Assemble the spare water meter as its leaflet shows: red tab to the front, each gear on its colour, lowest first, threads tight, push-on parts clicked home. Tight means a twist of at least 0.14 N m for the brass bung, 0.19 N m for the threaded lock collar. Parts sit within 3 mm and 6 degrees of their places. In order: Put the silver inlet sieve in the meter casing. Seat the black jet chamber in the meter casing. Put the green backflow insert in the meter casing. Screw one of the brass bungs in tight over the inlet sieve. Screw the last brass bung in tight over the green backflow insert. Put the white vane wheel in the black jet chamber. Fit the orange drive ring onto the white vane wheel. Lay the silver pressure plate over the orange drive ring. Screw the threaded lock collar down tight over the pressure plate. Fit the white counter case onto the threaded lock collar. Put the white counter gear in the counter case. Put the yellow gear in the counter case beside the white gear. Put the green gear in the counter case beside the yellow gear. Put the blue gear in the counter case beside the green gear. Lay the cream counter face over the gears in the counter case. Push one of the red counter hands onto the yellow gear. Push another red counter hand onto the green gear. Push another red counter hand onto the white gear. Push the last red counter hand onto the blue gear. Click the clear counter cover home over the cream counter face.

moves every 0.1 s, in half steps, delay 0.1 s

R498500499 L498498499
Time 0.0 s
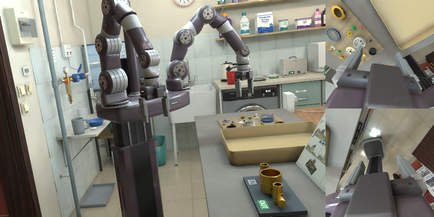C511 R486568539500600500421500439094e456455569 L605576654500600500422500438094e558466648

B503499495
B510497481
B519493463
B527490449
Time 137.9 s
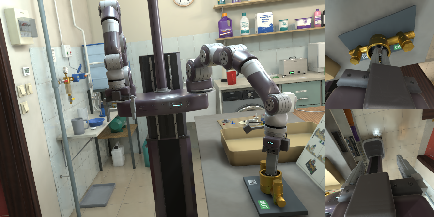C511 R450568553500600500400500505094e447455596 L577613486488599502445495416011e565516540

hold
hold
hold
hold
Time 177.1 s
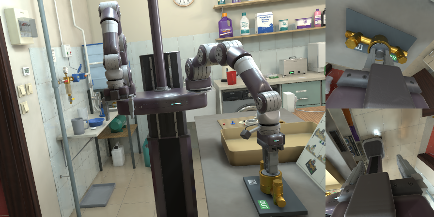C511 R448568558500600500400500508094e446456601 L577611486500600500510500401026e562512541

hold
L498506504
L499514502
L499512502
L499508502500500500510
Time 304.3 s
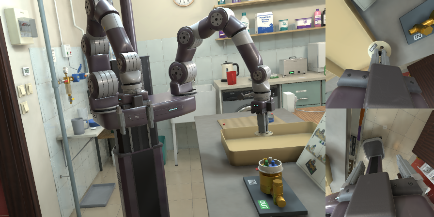C511 R470568505500600500410500456094e445457542 L591595539501600501425501434009e560479564

L469490378497522501500
L469492378497520501500
L469492378497518501500
L469492378497516501500
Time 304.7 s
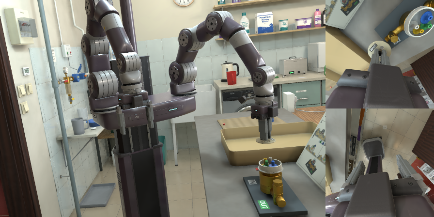C511 R470568504500600500410500456094e445457542 L584594512500600502416501446009e555485551

L470494381497514501500
L470498388497514501500
L478512416496510500500
L486522448496506500500
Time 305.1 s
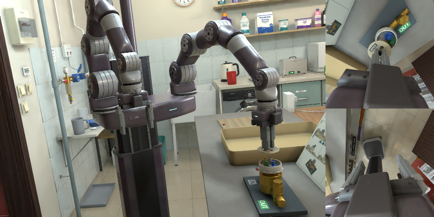C511 R470568504500600500410500456094e445457542 L577594489500600501411501454009e552495539

L495516475
hold
hold
hold
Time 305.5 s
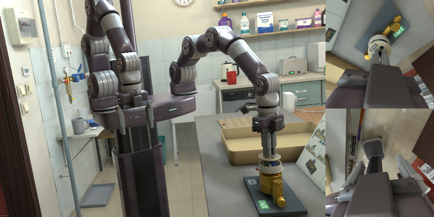C511 R470568505500600500410500456094e445457542 L577597486500600500410500455009e552498537

hold
hold
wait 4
L501502503500502500500
L501508503
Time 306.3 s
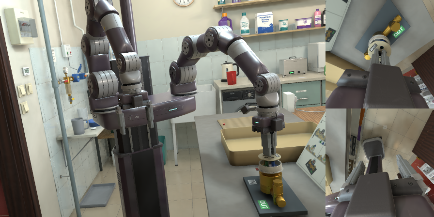C511 R470568504500600500410500456094e445457542 L577597486500600500410500456009e552498537

L501508503
L501506503
L499504502
L499504502
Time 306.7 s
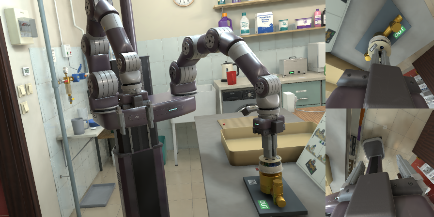C511 R470568504500600500410500456094e445457542 L577599486500600500410500456009e552499537

hold
hold
hold
hold
L498504504
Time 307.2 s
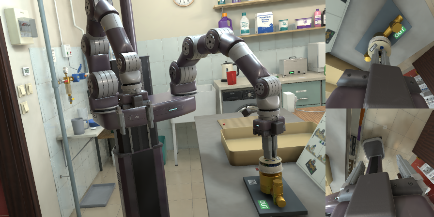C511 R470568504500600500410500456094e445457542 L577599486500600500410500456009e552499536

L498508504500500500510
L499506502500500500506
hold
hold
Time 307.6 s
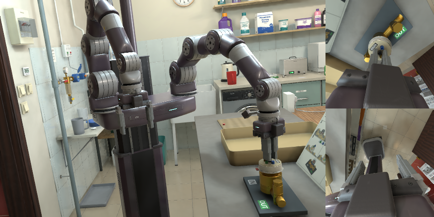C511 R470568504500600500410500456094e445457542 L577601486500600500410500456015e553500536

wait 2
L499472506
L502452517500498500500
L514464559500492500500
L526488601500488500500
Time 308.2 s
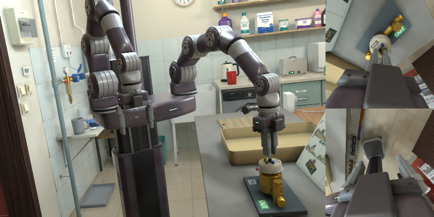C511 R470568504500600500410500456094e445457542 L578595489500600500411500455015e553493541

L533502623500496500500
L534510630502510501500
L536512631503522499500
L535512628503528499511
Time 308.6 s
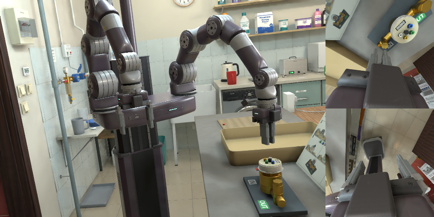C511 R470568505500600500410500456094e445457542 L586596515500600499410499456015e558485554

L533512628503528499500
L535512628501526498500
L535512628501526498500
L535512628503524499500
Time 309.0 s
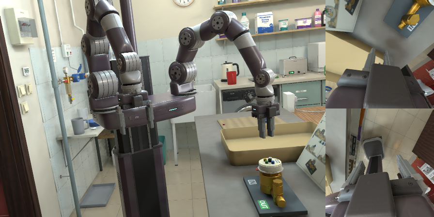C511 R470568504500600500410500456094e445457542 L594599542500600499403500475026e565482568

L535512628503522499500
L535514628503520499500
L535512628503518499500
L534512630503518499500
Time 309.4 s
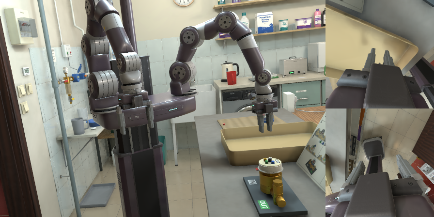C511 R470568505500600500410500456094e445457542 L602602570499600499400499491026e572482584

L534512630503520499500
L534512630503520499500
L535512628504522497500
L535512628504524497500
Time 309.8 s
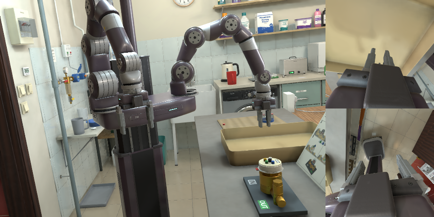C511 R470568505500600500410500456094e445457542 L610605597499600499400499505026e578486601

L535512628503524499500
L535512628503526499500
L535512628502530496500
L535512628502532496500
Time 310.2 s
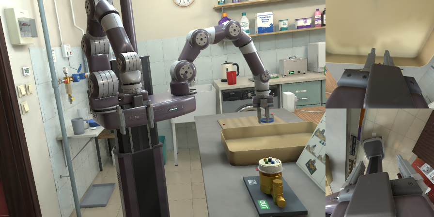C511 R470568505500600500410500456094e445457542 L619608625499600499403499524026e581493618

L535512628503530499500
L535514628503528499500
L535522624
L531530613
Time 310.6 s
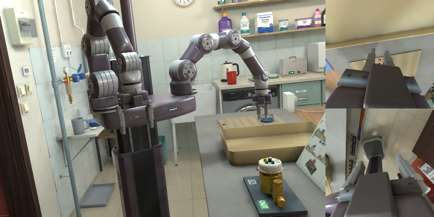C511 R470568505500600500410500456094e445457542 L627611652499600499410500544026e583505633

L521540581503498499500
L511546544
L504530518504498497500
hold
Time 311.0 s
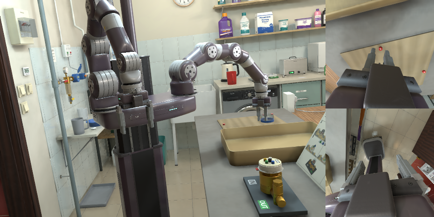C511 R470568505500600500410500456094e445457542 L631620667499600499410499543026e585518639

hold
hold
L500500500
hold
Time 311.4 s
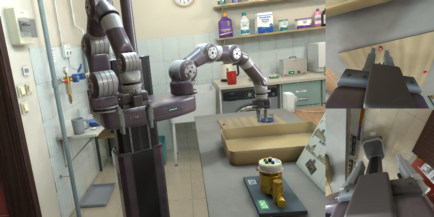C511 R470568505500600500410500456094e445457542 L631620667500600500410500543026e585518639

hold
hold
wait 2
L497498496
hold
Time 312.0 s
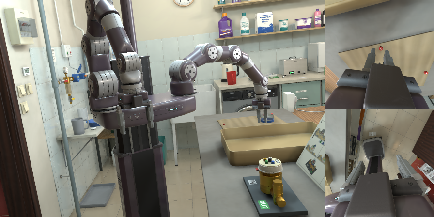C511 R470568505500600500410500456094e445457542 L631621667500600500410500543026e585518639

hold
hold
L496512498
L492528498
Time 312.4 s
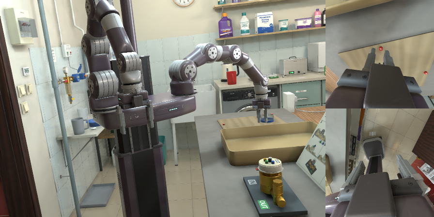C511 R470568505500600500410500456094e445457542 L631622667500600500410500543026e585519639

L492538498
L494538499
L496528498
L496516498
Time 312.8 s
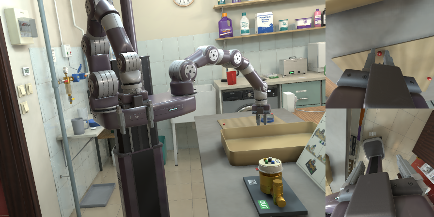C511 R470568505500600500410500456094e445457542 L630630667500600500410500543026e585525640

L496508498
hold
L498500499
L498498499500500500480
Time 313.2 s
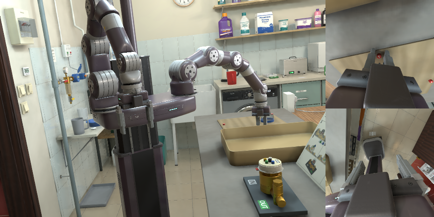C511 R470568505500600500410500456094e445457542 L629631666500600500410500543026e585526640

hold
hold
hold
L498500499
L498504499
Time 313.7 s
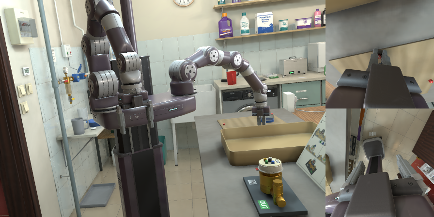C511 R470568505500600500410500456094e445457542 L629631666500600500410500543014e585526640

L498508499
hold
hold
hold
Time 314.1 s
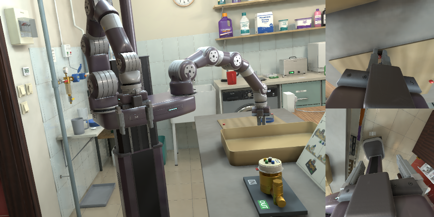C511 R470568505500600500410500456094e445457542 L629631666500600500410500543014e585527640

L498480499
L497450494
L491416475500504500500
L480402447500508500500
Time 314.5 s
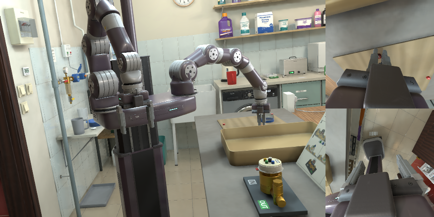C511 R471568505500600500410500456094e445457542 L629622665501600500410500544014e584516638

L469418412499516502500
L462448386498522504500
L460468373499526502500
L459478371497530501500
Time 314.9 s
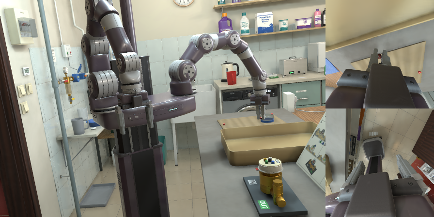C511 R470568505500600500410500456094e445457542 L622609643501600501418500557014e581497625

L457482370497534501500
L456482371499536502500
L456482371499538502500
L457484370497542501500
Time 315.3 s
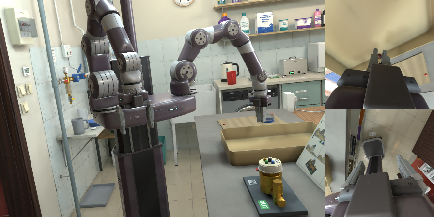C511 R470568505500600500410500456094e445457542 L613606615501600501435499576014e578487609

L457484370497544501500
L456484371496546503500
L456484371496546503500
L456484371497548501500
